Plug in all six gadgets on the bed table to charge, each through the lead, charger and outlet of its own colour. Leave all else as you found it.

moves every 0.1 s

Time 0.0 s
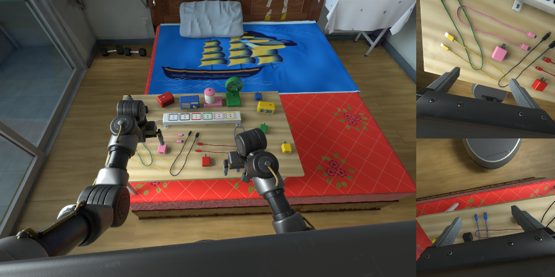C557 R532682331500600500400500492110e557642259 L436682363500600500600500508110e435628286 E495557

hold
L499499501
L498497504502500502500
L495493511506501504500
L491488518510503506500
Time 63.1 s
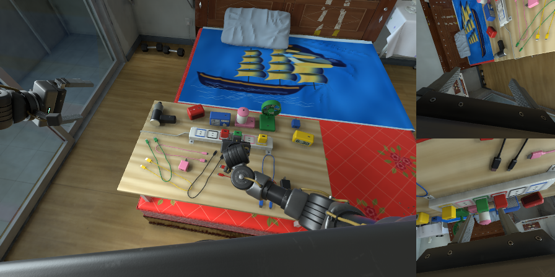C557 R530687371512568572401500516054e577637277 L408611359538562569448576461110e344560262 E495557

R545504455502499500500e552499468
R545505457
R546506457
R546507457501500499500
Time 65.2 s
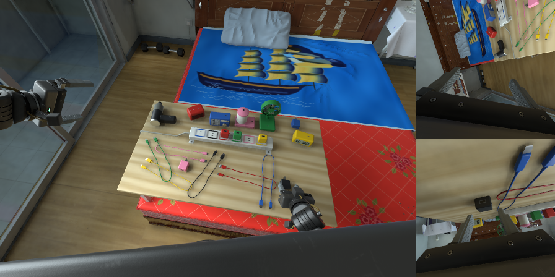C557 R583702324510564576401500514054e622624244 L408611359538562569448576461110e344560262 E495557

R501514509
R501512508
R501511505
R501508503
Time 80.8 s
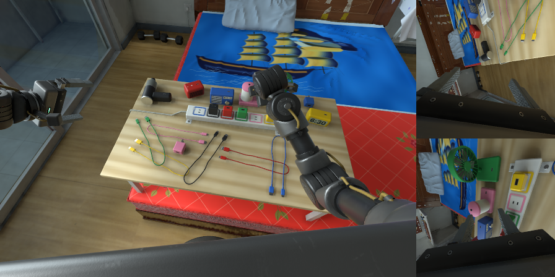C557 R551637392511579561511560421054e577627296 L408611360538562569448576461110e344560262 E495557

R546502509504531523500
R546503509503531523500
R546505509503530523500
R546506510503531523500
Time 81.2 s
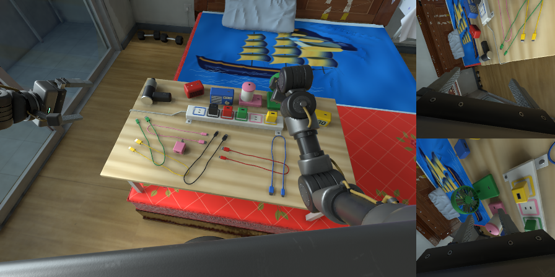C557 R567638395511579560465560428054e574629294 L408611360538562569448576461110e344560262 E495557

R547507510504531522500
R547508510504531522500
R547509510503531522500
R546511511503531522500
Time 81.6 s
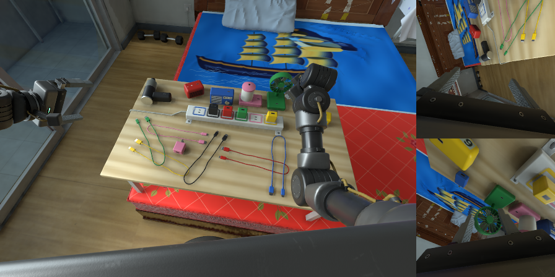C557 R588641399511580559418541460054e569628297 L408611360538562569448576461110e344560262 E495557

R546513512503531522500
R547519512504532522500
R546523513504531522500
R537528512503526518500
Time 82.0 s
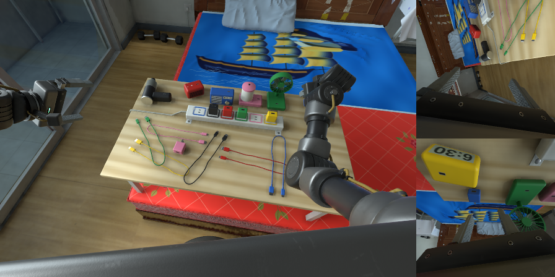C557 R607649403511581558401513501054e566622305 L408611360538562569448576461110e344560262 E495557

R527528510502519513500
R517524508501511507500
R509516505501505503500
R503507503500502501500
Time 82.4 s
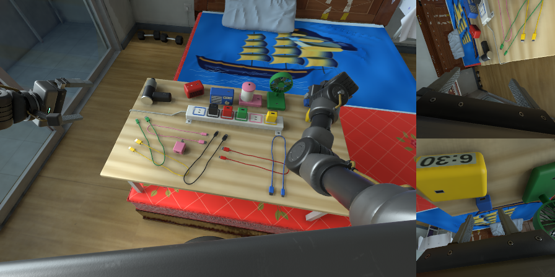C557 R615658407512581558402500519054e567617310 L408611360538562569448576461110e344560262 E495557

hold
hold
hold
hold
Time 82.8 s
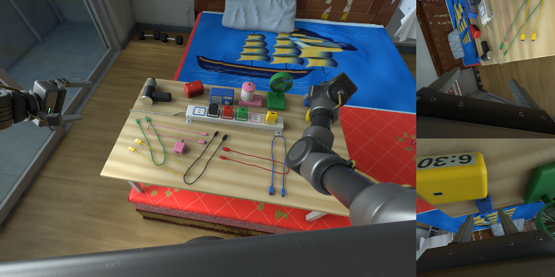C557 R615659407512581557402500520054e567617310 L408611360538562569448576461110e344560262 E495557

R500503502
R500507505
R501512508
R501514509
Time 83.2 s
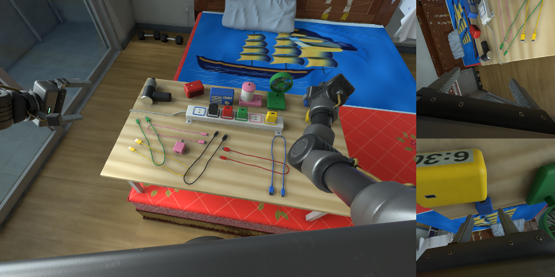C557 R615662409512581557402500520054e568616311 L408611360538562569448576461110e344560262 E495557

R501515508
R501514506
R501511504
R501509503
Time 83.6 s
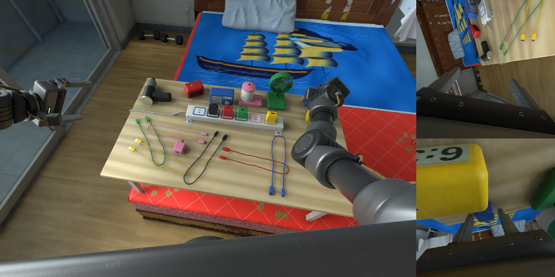C557 R615668411512581557402500520054e570613313 L408611360538562569448576461110e344560262 E495557

R500506502
R500504501
R500502500
hold
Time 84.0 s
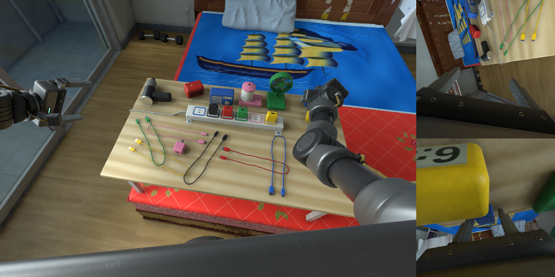C557 R615669412512581557402500520054e571613314 L408611360538562569448576461110e344560262 E495557

hold
R500500500501500500472
hold
hold
hold
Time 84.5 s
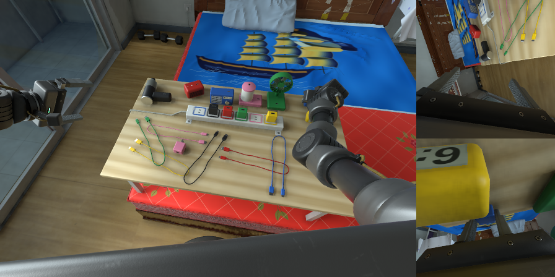C557 R615669412512581558402500520037e571613314 L408611360538562569448576461110e344560262 E495557

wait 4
R499493499500499499500
R498485499e493500501
R496472499500498498500
R494461499500496497500
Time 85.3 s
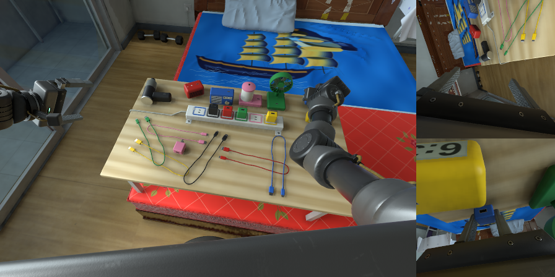C557 R615666411512580558402500519037e569613313 L408611360538562569448576461110e344560262 E495557

R488452496499492494500
R480448495499488491500
R470448493499483488500
R464451491500479485500
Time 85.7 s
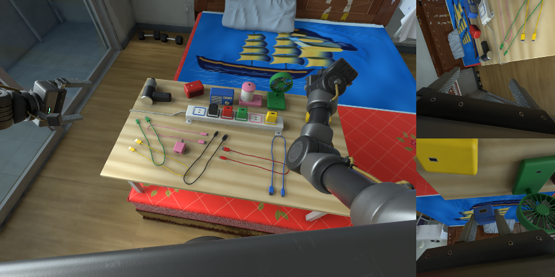C557 R609647410512580559401510507037e567617310 L408612360538562569448576461110e344560262 E495557

R458456490500476482500
R453460489500474479500
R451467488499472477500
R449473487499471477500
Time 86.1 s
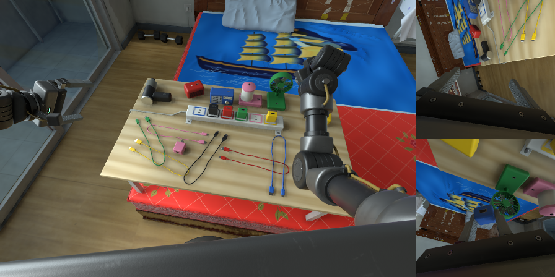C557 R590628406513577563412539471037e571622304 L408612360538562569448576461110e344560262 E495557

R448477487499471476500
R448481487499471475500
R448484487499471474500
R448487488499472475500
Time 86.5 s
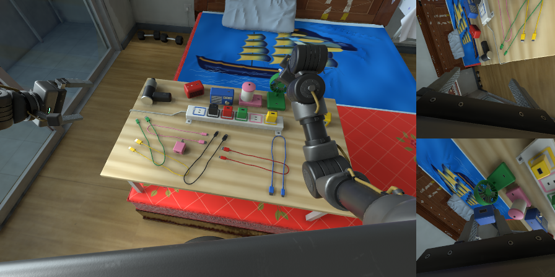C557 R569620401513573567447562443037e578623302 L408612360538562569448576461110e344560262 E495557

R448490488499472475500
R449493488498473474500
R448495488498473474500
R449497489499474473500
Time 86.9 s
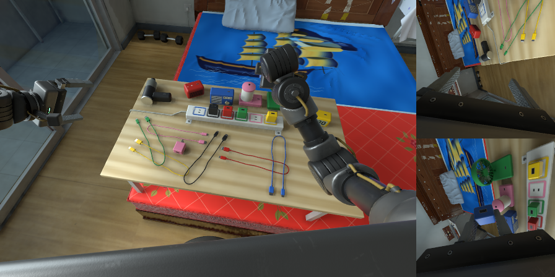C557 R549617396514570570495571430037e581619305 L408612360538562569448576461110e344560262 E495557

R448500489499473473500
R450502489499474473500
R449505489498475473500
R448508489499475472500
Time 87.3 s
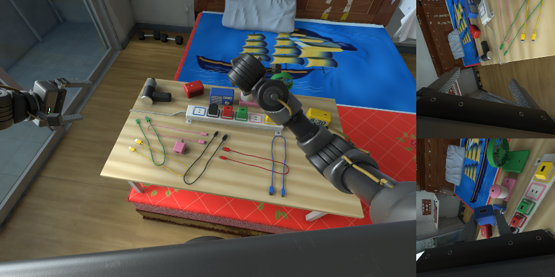C557 R528618392514566574545562436037e579614311 L408611360538562569448576461110e344560262 E495557

R449512490499475472500
R449516490498476472500
R450520491498477472500
R450526491498477472500
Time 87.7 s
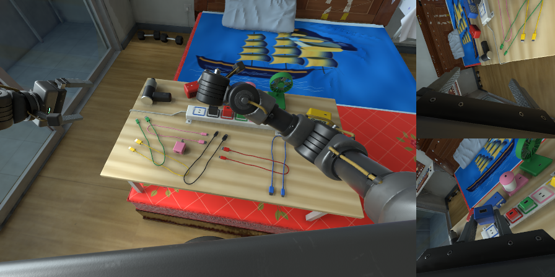C557 R508624388514562577583535456037e570608318 L408611360538562569448576461110e344560262 E495557

R454534494499479474500
R460541496499482477500
R472542500499487483500
R484538501499491490500e484497501
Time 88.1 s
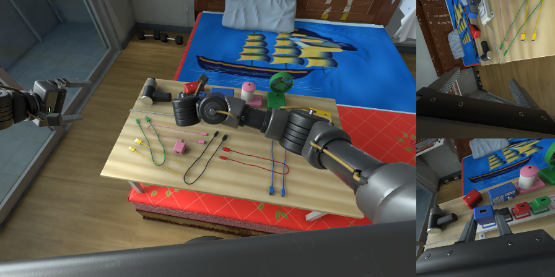C557 R492639387515558580598505478037e558602323 L408612360538562569448576461110e344560262 E495557

R493528502499495495500
R497519501
R499509501
hold
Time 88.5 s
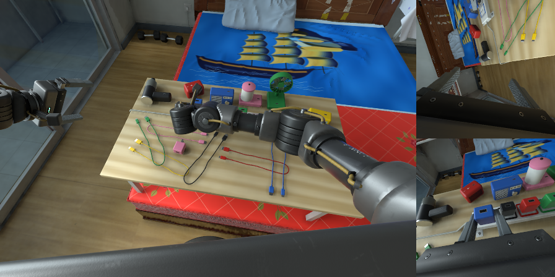C557 R490647388514558580599500483037e556602323 L408611360538562569448576461110e344560262 E495557

hold
hold
hold
R501502504
R501505508
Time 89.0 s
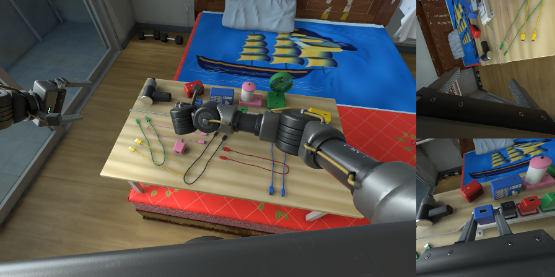C557 R490648388514559580599500483037e556602323 L408611360538562569448576461110e344560262 E495557

R502510513
R502513514
R502513513
R501511510
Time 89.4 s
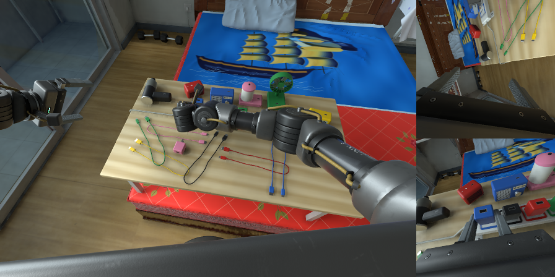C557 R491652393514559580598500483037e553601323 L408611360538562569448576461110e344560262 E495557

R501508506
R500506503
R500505500
R500506499
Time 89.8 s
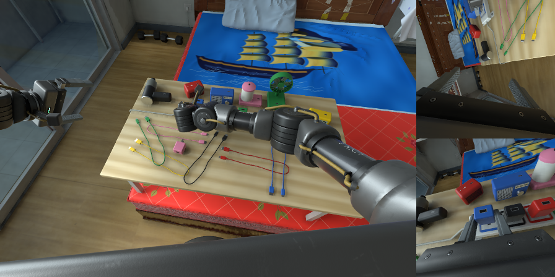C557 R491655395514558580598500483037e552600323 L408611360538562569448576461110e344560262 E495557

R500507499
R500507500
R500505500
hold
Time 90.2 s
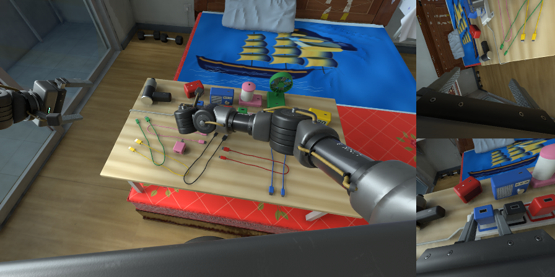C557 R491657395514558580598500482037e551601323 L408611360538562569448576461110e344560262 E495557

hold
R500505500
R500509500
R500512500
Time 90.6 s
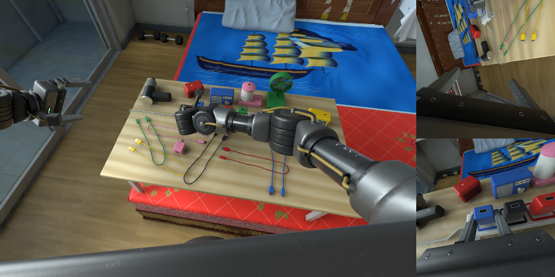C557 R491659395514558580598500482037e551601323 L408611360538562569448576461110e344560262 E495557

R500512500
R500513500
R500515500
hold
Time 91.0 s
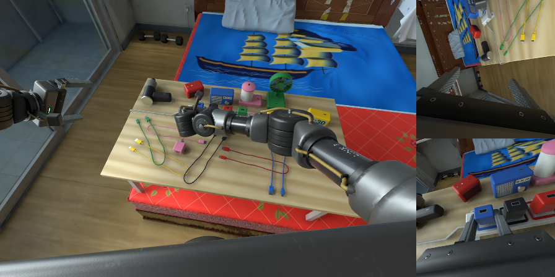C557 R491660396514557581598501482038e550601323 L408611360538562569448576461110e344560263 E495557

hold
L500501502
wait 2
R500505500
R500501500
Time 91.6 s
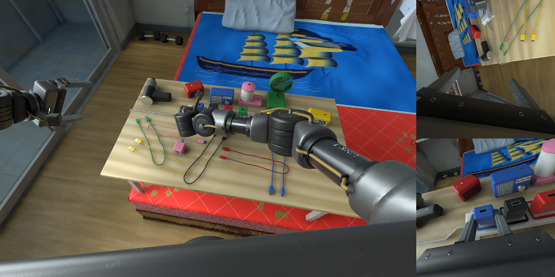C557 R491660395514557581598500482037e550601323 L408611360538562569448576461110e344560263 E495557

R500500500
R500499500499500500510
hold
hold
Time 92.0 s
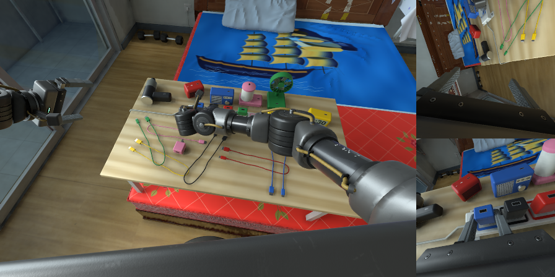C557 R491660395514558580598500482038e550601322 L408611359538562569448576461110e344560262 E495557

hold
R501500499
R501498497
R500496494
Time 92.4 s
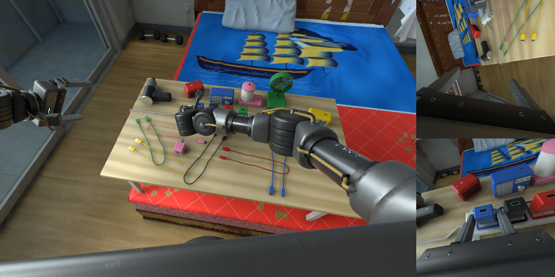C557 R491659394514558580598500482047e551601322 L408611359538562569448576461110e344560262 E495557

R498490490
R498485486
R497479484
R498478484
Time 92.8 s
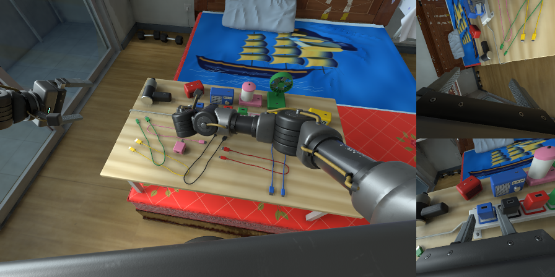C557 R490653389514559580598500483047e554602322 L408611359538562569448576461110e344560262 E495557

R498481488
R499487492
R499493496
hold
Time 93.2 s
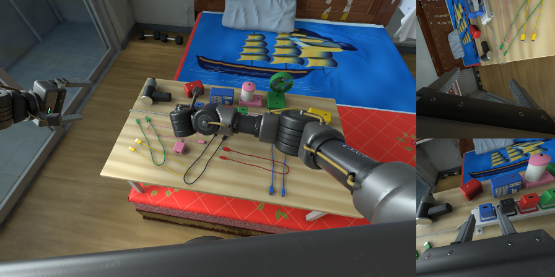C557 R490648386514559580598500482047e556602322 L408611359538562569448576461110e344560262 E495557

hold
hold
R497498494499500500507
R493496485497501501500
R486496471494502501500
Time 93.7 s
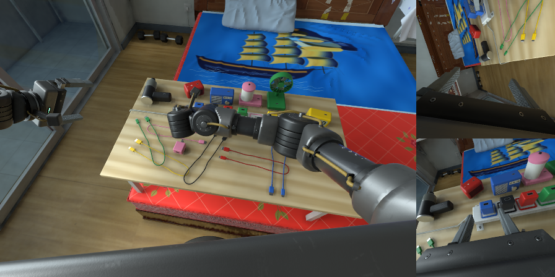C557 R488648383514560579598500482054e555604321 L408611359538562569448576461110e344560262 E495557

R482498461491504502500
R478501453490505502500
R476506450489505503500
R476511450489506502500
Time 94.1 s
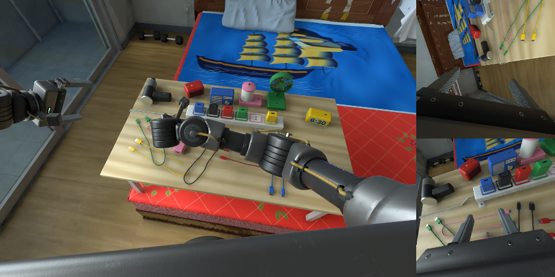C557 R479648364516572568597501476054e547613312 L408611360538562569448576461110e344560262 E495557

R477515451489506502500
R481519459490505502500
R485521470492504502500
R492519483495503501500
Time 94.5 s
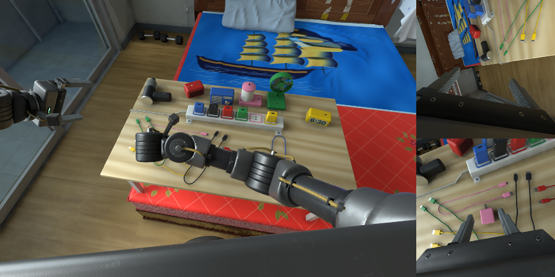C557 R472656349518580557595500469054e538619303 L408611360538562569448576461110e344560262 E495557

R496515492
R499508498
R499503499499500500500
hold
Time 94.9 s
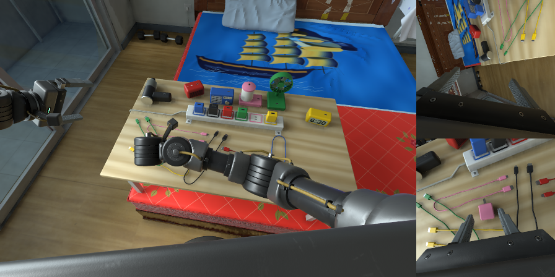C557 R471659348519581556595500468054e536620301 L408611359538562569448576461110e344560262 E495557

hold
hold
R501503502
R502507504
R503512506
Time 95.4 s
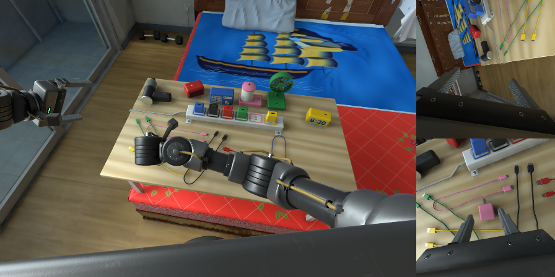C557 R471660349519581555595499468054e536620301 L408611359538562569448576461110e344560262 E495557

R504515507500499500500
R503515507
R503514506
R502511504
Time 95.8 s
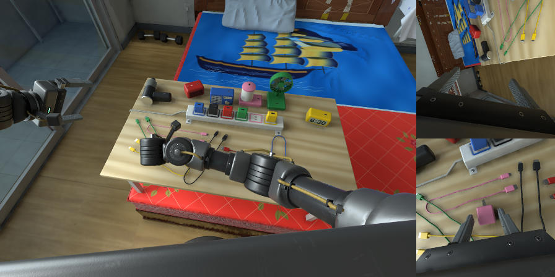C557 R472666351519581556595499469054e537619302 L408611359538562569448576461110e344560262 E495557

R501509503
R500506502
R500504501
hold
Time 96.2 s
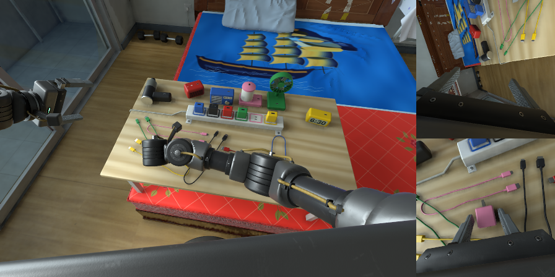C557 R473669352519581556595499469054e537619302 L408611359538562569448576461110e344560262 E495557

hold
R501500500500500500472
hold
R500500500
hold
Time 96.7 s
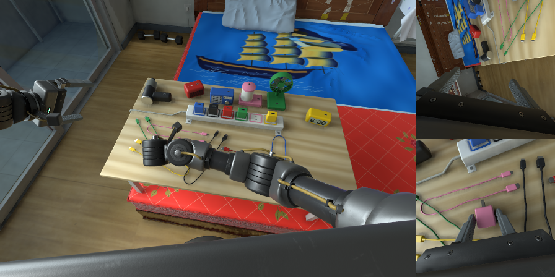C557 R473669352519581556595499469039e537619302 L408611359538562569448576461110e344560262 E495557

hold
hold
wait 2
R500494499500501502500
R499488499500503505500
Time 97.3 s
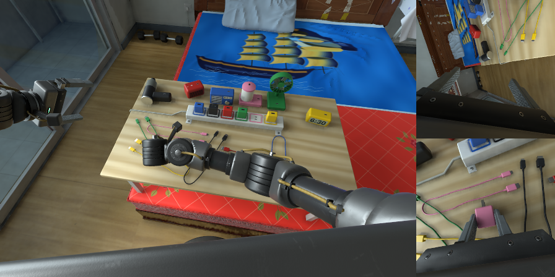C557 R472668352518581555595501468037e537619302 L408611359538562569448576461110e344560262 E495557

R497483500500508510500
R496482500499514516500
R495482501499519522500
R496484502499522525500
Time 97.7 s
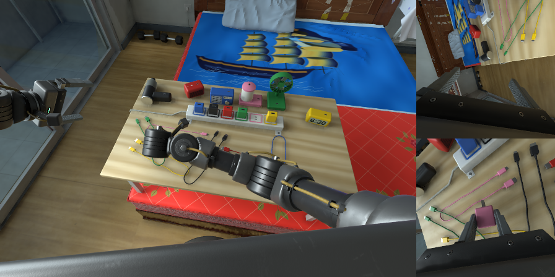C557 R471662352510585552587518453037e539621300 L408611359538562569448576461110e344560262 E495557

R498485506499523526500
R500486507499524526500
R504486510499525526500
R507487511499525525500
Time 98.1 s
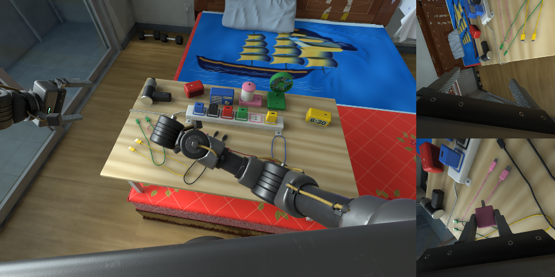C557 R471656355496586550555544429037e543625297 L408611359538562569448576461110e344560262 E495557

R511488513500525524500
R514488514501525524500
R518488516501526524500
R522488518501527524500
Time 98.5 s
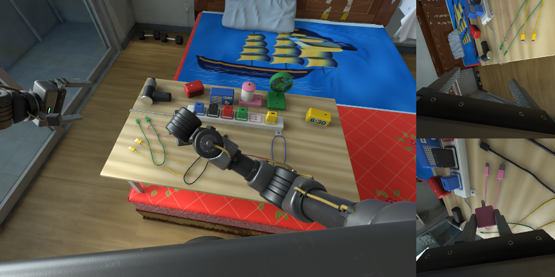C557 R476651360485583554511555417037e549628295 L408611359538562569448576461110e344560262 E495557

R526489518501528523500
R530489518501528522500
R535490518502528522500e522504496
R539492517502528522500e524504496
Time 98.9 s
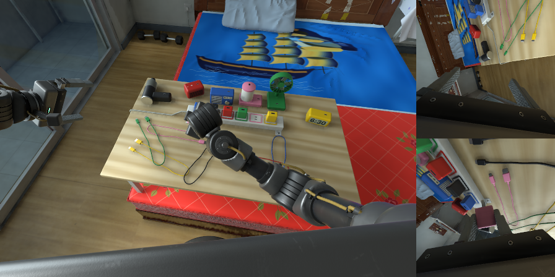C557 R490646368482576562456551426037e557630293 L408611359538562569448576461110e344560262 E495557

R542493515503528521500e528502499
R546493515503529520500
R550495514503529520500
R554497512504529520500
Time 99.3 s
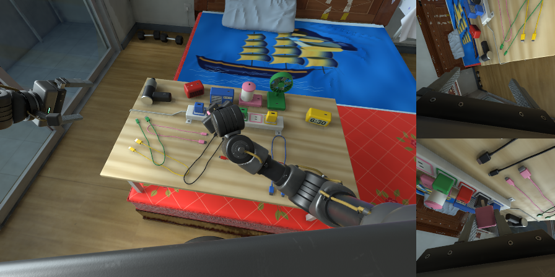C557 R509644374488569572419535453037e569631292 L408611359538562569448576461110e344560262 E495557

R556498509505529518500
R559499507505529517500
R563501506505529517500
R560504503505528516500
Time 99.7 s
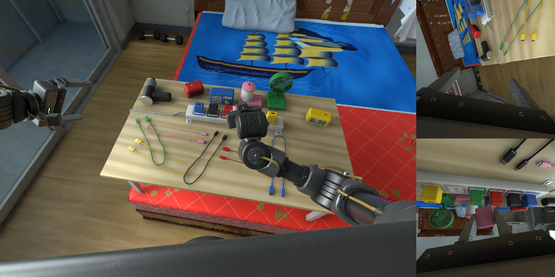C557 R529643376500563578402517486037e583628293 L408611359538562569448576461110e344560262 E495557

R554505502505525514500e516502490
R544506502504519510500
R530508503503513506500
R518507504502508503500
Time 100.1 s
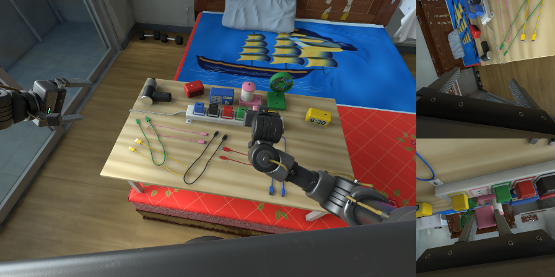C557 R548646377513559580401501516037e588629288 L408611360538562569448576461110e344560262 E495557

R507505503
R502502502
hold
hold
hold
